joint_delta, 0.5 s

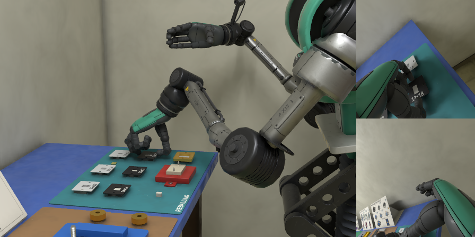R joints -2 21 45 129 -78 72 -147, 399 -293 283, 22 97 -14, 97 -19 17, 96, tips 15 -12 123, 21 106 124, 4 106 125, -13 107 122, -28 104 102. L joints 42 6 -57 99 3 -90 52, 482 -71 4, -1 0 -100, -99 10 1, 24, tips 16 -19 107, 16 -73 108, 6 -43 72, -10 -40 64, -21 -39 58. Torso joints 226. Camera 235 1215 420, 13 -96 -24, -99 -13 -1

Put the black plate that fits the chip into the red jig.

L507496508513506479494497t500498500i500502500m500500498r500499499l500499498
